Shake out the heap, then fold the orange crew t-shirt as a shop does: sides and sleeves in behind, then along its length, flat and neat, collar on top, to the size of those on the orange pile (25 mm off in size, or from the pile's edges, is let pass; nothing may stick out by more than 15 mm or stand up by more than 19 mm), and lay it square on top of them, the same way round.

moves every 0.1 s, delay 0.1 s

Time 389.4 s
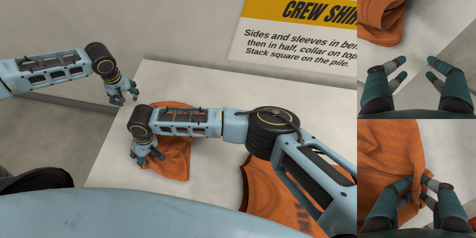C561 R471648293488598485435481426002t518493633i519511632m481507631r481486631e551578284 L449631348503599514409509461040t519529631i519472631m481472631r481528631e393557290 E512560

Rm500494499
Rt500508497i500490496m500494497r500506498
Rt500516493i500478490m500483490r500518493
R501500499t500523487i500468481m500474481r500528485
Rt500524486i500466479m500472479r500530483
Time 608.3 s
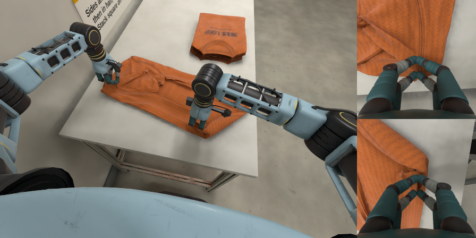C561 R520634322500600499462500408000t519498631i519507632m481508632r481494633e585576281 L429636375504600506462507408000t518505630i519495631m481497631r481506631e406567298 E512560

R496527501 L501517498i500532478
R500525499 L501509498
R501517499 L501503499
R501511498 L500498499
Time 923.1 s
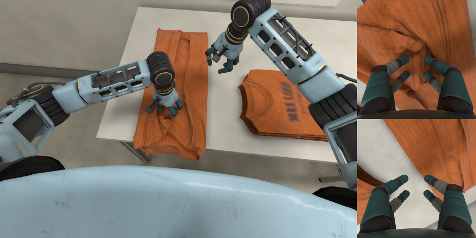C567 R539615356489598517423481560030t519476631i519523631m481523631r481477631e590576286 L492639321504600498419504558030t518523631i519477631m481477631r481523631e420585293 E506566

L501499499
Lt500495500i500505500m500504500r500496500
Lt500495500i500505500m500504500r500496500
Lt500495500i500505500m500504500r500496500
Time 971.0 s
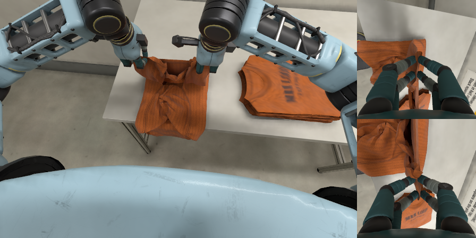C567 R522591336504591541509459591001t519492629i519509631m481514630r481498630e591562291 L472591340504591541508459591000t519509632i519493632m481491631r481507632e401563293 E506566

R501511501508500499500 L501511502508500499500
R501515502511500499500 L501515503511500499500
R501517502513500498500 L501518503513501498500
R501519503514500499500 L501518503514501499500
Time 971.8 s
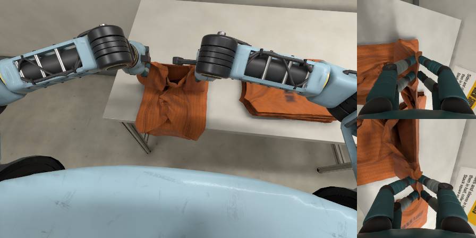C567 R523601339506579562508438578001t519492629i519509631m481514630r481498630e594567288 L473602344506579562508438578000t519509632i519494632m481491631r481507632e397567288 E506566

R500507500506500499500 L501507500506501499500
hold
hold
hold
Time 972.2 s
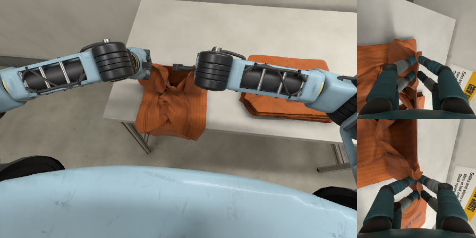C567 R523604339507574567507433574001t519492629i519509631m481514630r481498630e594569287 L473604344507574567508433574000t519509632i519494632m481491631r481507632e396569286 E506566

L500499499
hold
hold
hold
L500499499
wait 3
L500499499
B494500500
B480500499
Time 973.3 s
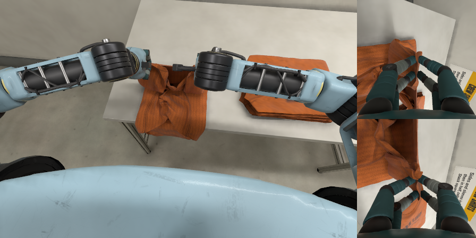C567 R523604339507574567507433574001t519492629i519509631m481514630r481498630e594569287 L473604344507574567508433574000t519509632i519494632m481491631r481507632e396569286 E506566

B464500498
B454500498
B454500499
B463500499
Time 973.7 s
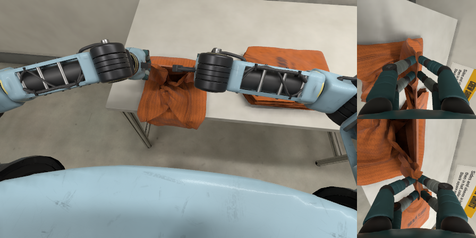C567 R523603338507574567507433574001t519492629i519509631m481514630r481498630e594569290 L473603344507574567508433574000t519509632i519494632m481491631r481507632e396569288 E506566

B480500499
hold
hold
hold
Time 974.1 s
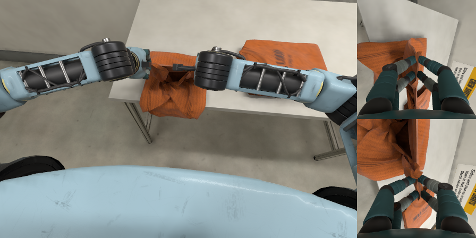C566 R523604340507574567507433574001t519492629i519509631m481514630r481498630e594569288 L473604345507574567508433574000t519509632i519494632m481491631r481507632e396569286 E506566

hold
hold
L500498496
hold
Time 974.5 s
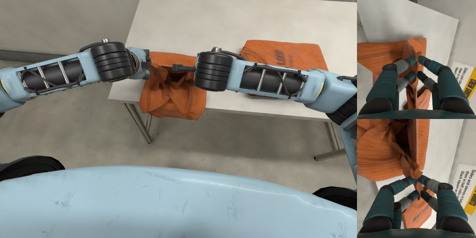C567 R523604339507574567507433574001t519492629i519509631m481514630r481498630e594569288 L473604345507574567508433574000t519509632i519494632m481491631r481507632e396569286 E506566

hold
hold
hold
hold
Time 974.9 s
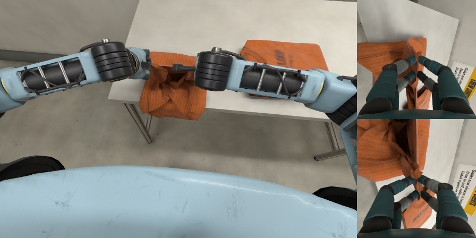C567 R523604339507574567507433574001t519492629i519509631m481514630r481498630e594569287 L473604344507574566508433574000t519509632i519494632m481491631r481507632e396569285 E506566

hold
hold
R500504497502500500500 L500504497502500500500
R499510495503500500500 L499510495503500500500
R499517491506500500500 L499518491506500499500
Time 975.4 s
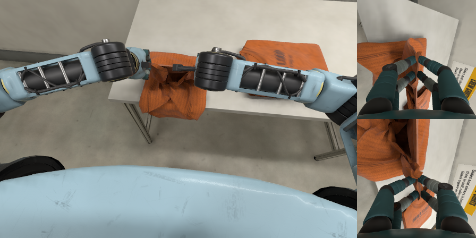C567 R523604339507574567507433574001t519492629i519509631m481514630r481498630e594569287 L473604344507574567508433574000t519509632i519494632m481491631r481507632e396569285 E506566

R498523489507500500500 L498523489507500499500
R498527488509500499500 L498527487509499499500
R498529488509500499500 L498529487509499499500
R498529488509500499500 L498529487509499499500
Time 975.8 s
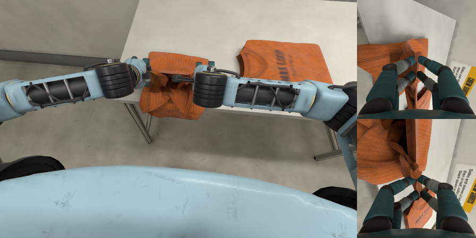C567 R522611337507569572507428569001t519492629i519509631m481514630r481498630e594573285 L472611342507569572507428569000t519509632i519494632m481491631r481507632e394572282 E506566

R498530488509500499500e497514494 L499529487509500499500
R499530487510500499500 L499529487510500499500
R499530488511499499500 L499530487511500499500
R499530488511499499500 L499530487512500499500
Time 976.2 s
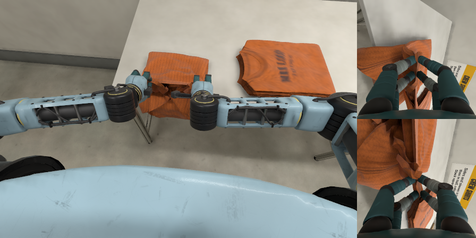C567 R522621333508561579506421560000t519492629i519509631m481514630r481498630e593578283 L471620338507561579506421561000t519509632i519494632m481491631r481507632e394576277 E506566

R499529488511500499500 L500530488511500499500
R499525489510500499500 L500525490510500499500
R500520491508500500500 L500520492508500499500
L500512494
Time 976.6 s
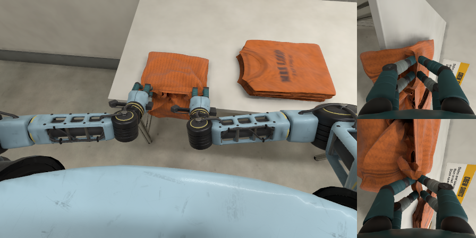C567 R521630330509550586505414550000t519492629i519509631m481515630r481498630e591584280 L471630335508550586505414550000t519509632i519494632m481491631r481507632e395581274 E506566

R501505497
hold
hold
R500500499
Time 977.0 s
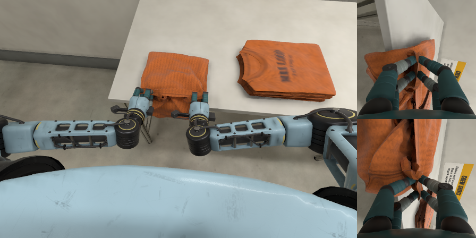C567 R521633329508547588505412547000t519492629i519509631m481515630r481498630e590586279 L471633334508547588504412547000t519509632i519494632m481491631r481507632e395583272 E506566

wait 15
R500500497501500500500e499498502 L500500498501500500500
R500501496503500499500 L500501496502500500500
R500502493504500499500 L500502493504500500500
R499503491505500499500 L500503491505500500500
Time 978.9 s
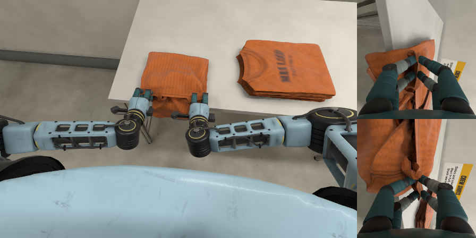C567 R521634328509546589505411545000t519492629i519509631m481515630r481498630e590586280 L471633333508546588504411546000t519509632i519494632m481491631r481507632e395583272 E506566

R499504490506500499500 L500504490506500499500
R499504490506500499500 L500504490506500499500
R500504490506500499500 L499504490506500499500
R500504490506500499500 L499504490506500500500
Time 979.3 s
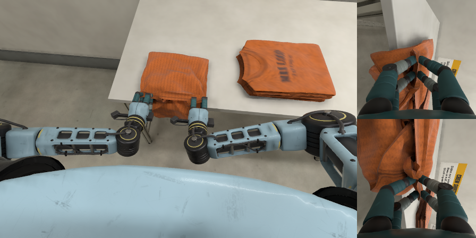C567 R521635325509540591503408540000t519492629i519509631m481515630r481498630e588588279 L471635330509540591504408540000t519509632i519494632m481491631r481507632e396585270 E506566

R499503491505500500500 L499503491506500500500
R499503492504500500500 L500502492
R500501495503500500500
L500501497501500500500
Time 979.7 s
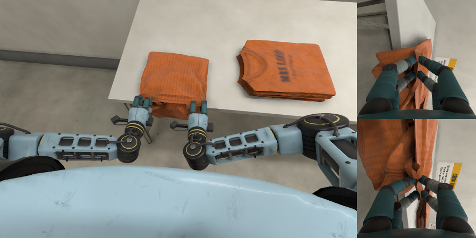C567 R520636323509535593503406535000t519492629i519509631m481515630r481498629e587590278 L470636328509535593503406535000t519509632i519494632m481491631r481507632e396586269 E506566

L500500499
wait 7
L501499499
hold
hold
hold
R501500497501500500500 L500500498501500500500
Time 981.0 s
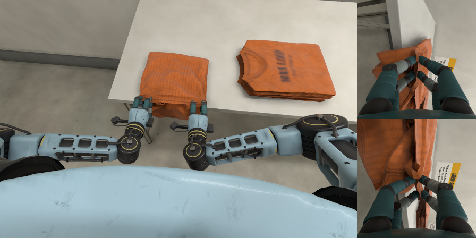C567 R521636323509534594503406534000t519492629i519509631m481515630r481498629e587590277 L470636328509534593503406534000t519509632i519494632m481491631r481507632e396587269 E506566

R501501495502500500500 L500501496503500499500
R500502492504500500500 L500502493504500499500
R500502490505500500500 L500502491505500499500
R500502488506500500500 L500502489506500500500
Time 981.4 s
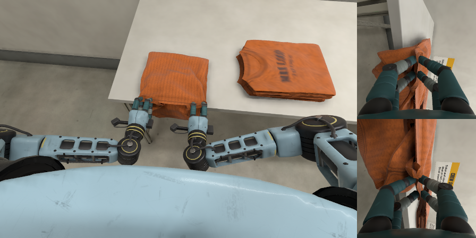C567 R521636321509532594503405532000t519492629i519509631m481515630r481498629e586591277 L470636326509532594503405532000t519509632i519494632m481491631r481507632e396587268 E506566

R501502488506500500500 L500502489506500500500
R501503490505500499500 L500502490506501500500
R501502492504500499500 L500501492
R500501495 L500501495503500499500
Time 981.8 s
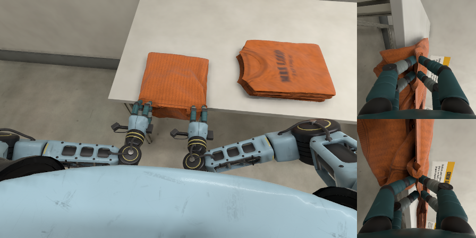C567 R521637318509526596502403526000t519493629i519509632m481515630r481499629e585593275 L470637323510525596503403525000t519509632i519494632m481491631r481507632e397589267 E506566

hold
hold
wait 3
R501498499t500515493i500470481m500472485r500524483 L501499499500500501500t500479488i500531480m500528482r500468479
R501497499501500501500t500502498i500486491m500486493r500508493 L501498499t500493495i500514491m500513492r500485490
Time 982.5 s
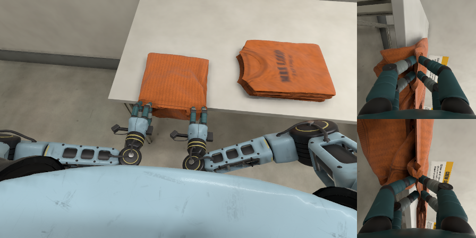C567 R521637317509524597502403524000t519493629i519509632m481515630r481499629e585594275 L470637323510524597502403524000t519509632i519494632m481491631r481507632e397589266 E506566

Rt500482502i500512499m500509500r500480501 Lt500515500i500486500m500487500r500514499
R500497499t500470503i500528500m500523501r500465502 L500497499t500528500i500469500m500472501r500530499
R500497499t500470502i500533501m500527501r500463502 L500497499t500530500i500465500m500468501r500534499
R500497499t500483500i500522500m500519500r500476500 L500497499t500518499i500476499m500478500r500523499
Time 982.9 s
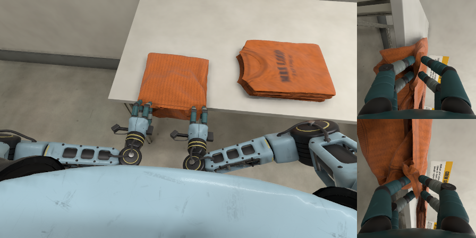C567 R521637317509524597503403524023t519478631i519517631m481520630r481484630e585593275 L470637323509524597503403524021t519522632i519484631m481482631r481516631e397589266 E506566

Rt500495500m500508500r500490500 L500497499t500506499i500490499m500491499r500510499
R500498499i500502500r500498500 L500497498r500502500
R500498495501500500500t500501500e501504496 L500498495501500500500t500499500
R500500491502500500500e501507491 L500500491502500500500
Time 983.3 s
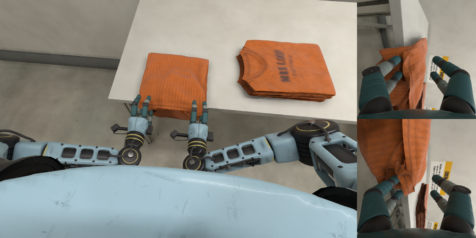C567 R521636317509524597503403524061t519461631i519538631m481539631r481462631e585593275 L470636323509524597503403524061t519539631i519462631m481462631r481539631e397589266 E506566

R499502484504500500500e501513484 L499503484504500500500
R498505480505500499500e499516480 L499505479505500500500
R498507475506500499500e498519476 L498508475506500499500
R498510473506500499500e497519473 L498509474506500499500
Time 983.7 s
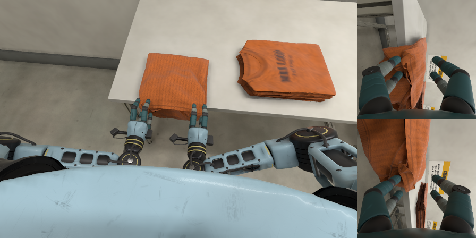C567 R520636313509521597503402520060t519462631i519538631m481539631r481462631e585597271 L470636318509521597502402521061t519538631i519461631m481462631r481538631e397590264 E506566

R498512472506500500500e496519471 L498512473506500499500
R498514473506500500500e495518470 L498514473506500500500
R498514475505500500500e495516471 L498514475505500500500
R498513478505499499500e496513473 L498513479504500500500
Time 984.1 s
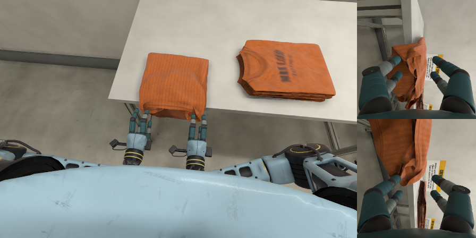C567 R520640305510514599502401514060t519462631i519538631m481539631r481462631e584603262 L469640310510514599502401514061t519538631i519461631m481462631r481538631e399593261 E506566

R499510484e497510478 L499510484503500500500
R499507489503500499500e498507483 L500507489503500500500
R500504493502500500500 L500504493
hold
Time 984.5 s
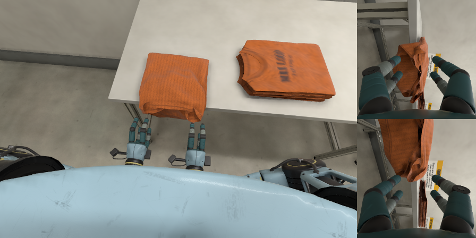C567 R519644299509510599501400509060t519462631i519538631m481539631r481462631e583607254 L468644304510510599502400510061t519538631i519461631m481462631r481538631e401596259 E506566

hold
hold
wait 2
R500493502497500500500t500512500i500488500m500488500r500512500e506499496 L501492502497500500500t500488500i500512500m500512500r500488500
R501485504493500501500e512498494 L501484504493500500500
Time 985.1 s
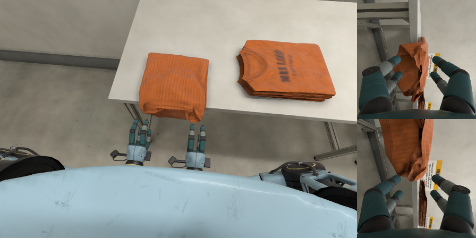C567 R519644298509508599501400508060t519462631i519538631m481539631r481462631e582607253 L468644304510509599502400509061t519538631i519461631m481462631r481538631e401596259 E506566

R501475508488500501500t500512500i500488500m500488500r500512500e518495496 L502474508488500501500t500488500i500512500m500512500r500488500
R502467512484500501500t500501500i500496500m500495500r500504500e519492502 L503467511484499502500t500496500i500505500m500505500r500495500
R501464515481500501500t500507499i500490498m500490498r500510498e516490508 L503464514482499502500t500494499i500510498m500509498r500490498
R501465516481500502500t500505500i500495500m500495500r500505500 L504465515481500501500t500496500i500505500m500504500r500495500
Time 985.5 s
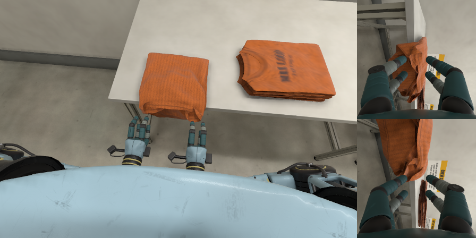C567 R519638301509520597502402520036t519474631i519526631m481527631r481474631e587606252 L469638306509521597502402520036t519525631i519473631m481474631r481526631e396591260 E506566

R500471517481500502500m500495500r500505500 L504471516481500501500t500496500i500505500m500504500r500496500
R501478518481500502500t500506498i500490497m500490497r500510497 L505477517481500501500t500496500i500507499m500507499r500493499
R501484520480500502500t500501500i500499500m500499500r500501500 L505484518480500502500t500488496i500519493m500519493r500481493
R501489522480500502500 L505488520480501502500t500497499i500504499m500504499r500496499
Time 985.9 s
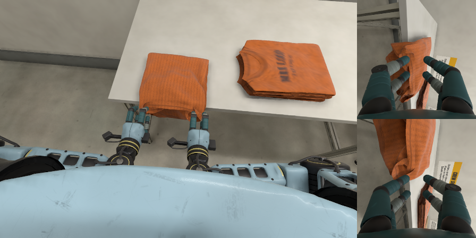C567 R519628306509542590504409542023t519480631i519520631m481520631r481481631e591603255 L470628311508542590504409542024t519521631i519480631m481479630r481520631e392585263 E506566

R500492523480500502500t500498501 L505492522480501502500t500503501i500495502m500495502r500505502
R500494525480500502500e495494518 L506493524480500502500
R500494526480500502500 L506494525480500502500i500493502
R500494527480500503500i500501500 L507494526479500502500e509491527
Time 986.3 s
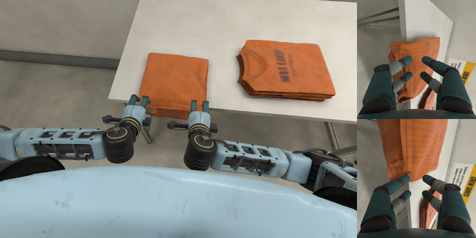C567 R519626314508562578505422562024t519480631i519520631m481520631r481480631e590602259 L471626319507562578506421561020t519519630i519483630m481482630r481517630e392581269 E506566

R500495528480500503500 L507495527479500502500e511491528
R501495529480500503500e490489525 L507495528479500502500r500501500
R501496529480500502500e489488527 L507496528480500502500
R501496529480500502500 L506496528480500502500
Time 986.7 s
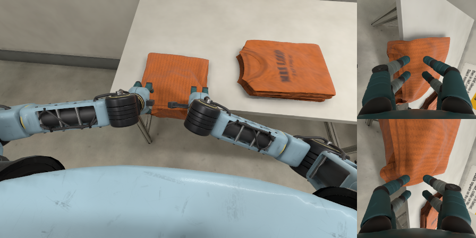C567 R519625323506578562507438578025t519480631i519521631m481520631r481480631e586599266 L473625328505578562507438578024t519520631i519480631m481479631r481520631e396579278 E506566

R501497528480500502500 L506497528480500501500
R501497527480500503500 L506497527479500501500
R501501527480500503500 L506501527479500501500
R501505528480500503500 L507505527480500502500
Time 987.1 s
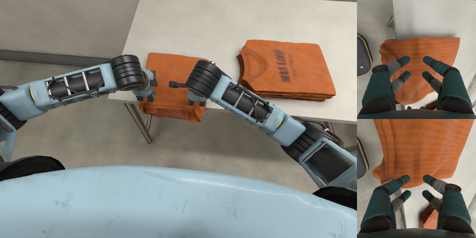C567 R519624332505591542509458590025t519480631i519521631m481520631r481480631e581595274 L475624337503591542508458590025t519520631i519480631m481479631r481521631e402578286 E506566

R502512528480500503500 L506511527480500502500
R502517527480500502500 L506516526480500502500
R502522522481499502500 L505521522481500501500
R502525517483499502500 L504525516483500501500
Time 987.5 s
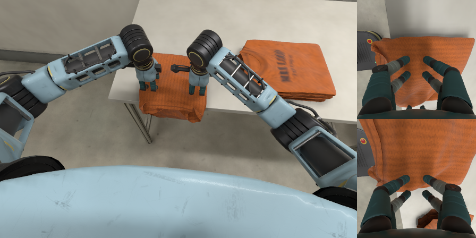C567 R520628341502598519510481598025t519480631i519521631m481520631r481480631e574591281 L477628345501598519509481598025t519520631i519480631m481479631r481521631e412577294 E506566

R501526510487500502500 L502525510487500501500
R501524505492500501500 L501523505491500501500
R501516501496500501500 L500515501
L500508499
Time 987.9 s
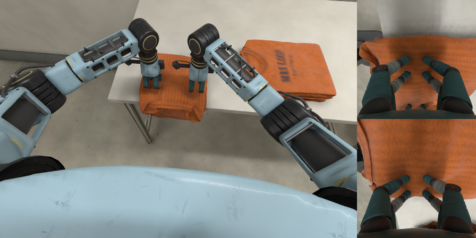C567 R520636345500600501509499600025t519480631i519521631m481520631r481480631e567588285 L478636350500600501509499600025t519520631i519480631m481479631r481521631e420579298 E506566

L500503499
hold
hold
hold
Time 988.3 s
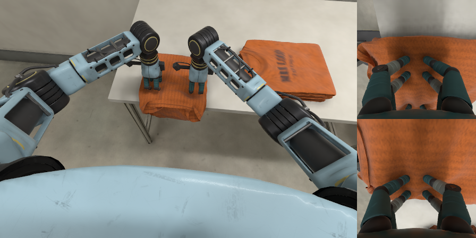C567 R520638346500600500509500600024t519480631i519520631m481520631r481480631e566588285 L478638350500600500509500600024t519520631i519480631m481479631r481520631e421579298 E506566

hold
R501500499
R501500500 L500500500
R501500503500501500500 L500501502
R501500506t500499500 L501501504500501500500
R502500509i500500501 L501501507r500501500
R502500510 L501500509
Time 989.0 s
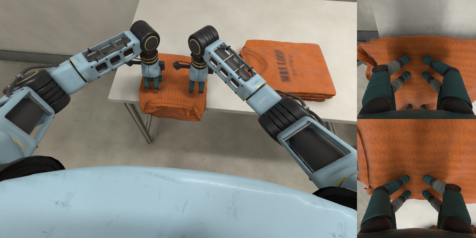C567 R520638347500600500510500600025t519479631i519520631m481520631r481480631e566587286 L478638351500600500510500600025t519520631i519480631m481479631r481520631e422579298 E506566

R502500511 L501500510t500501501i500499501
R502500511 L501500510
R501499510t500501500i500501500 L501500509r500502501
R501500508 L502500507m500501500
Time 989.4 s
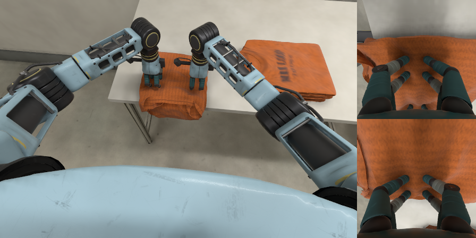C567 R521639351500600500510500599025t519479631i519520632m481520631r481480631e564585287 L478638354500600499510501599026t519521632i519478632m481479631r481520631e424578299 E506566

R501499507 L501500506i500501500
R501500505
Ri500502500 Li500501499
R500497500 L500497500
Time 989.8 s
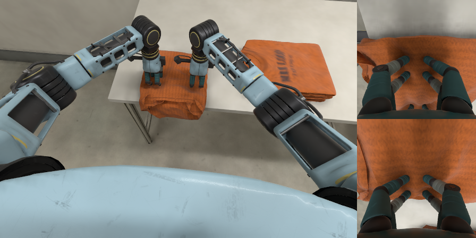C567 R521639354500600500510500599025t519479631i519520631m481520631r481480631e562583289 L478638356500600500510500600026t519521632i519479632m481479631r481521631e426578300 E506566

R500491499 L500493500t500500499m500501500
R501484498502500499500 L500485499502500500500
R501477496505500499500i500499500 L500478496505500500500m500501500
R500474491508500499500i500499500 L500474492508500500500r500499500
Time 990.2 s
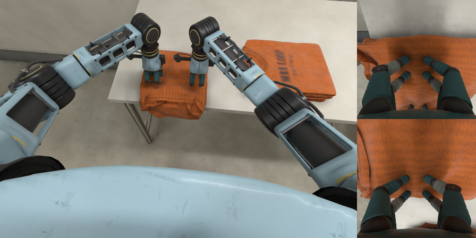C567 R521635353500600501510499600026t519479631i519522631m481520631r481480631e562583288 L478635356500600501510499599025t519521631i519480631m481479631r481521632e425577300 E506566

R499474486510500499500 L500474486510500499500
R499480483510500499500 L499479483510500499500
R499486483508500499500e516507492 L498486483509500499500
R499493487506500499500 L499493487m500499500
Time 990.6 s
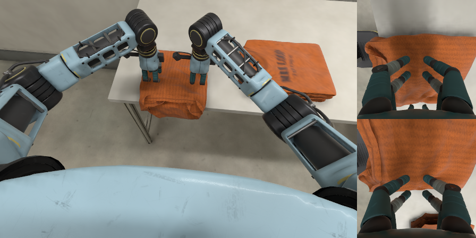C567 R520628350501599512510488599025t519479631i519521631m481520631r481480631e568586286 L478628353501599512510488599025t519521631i519480631m481480631r481521631e419576298 E506566

R500497492 L499497493503500500500
L500499497
hold
hold
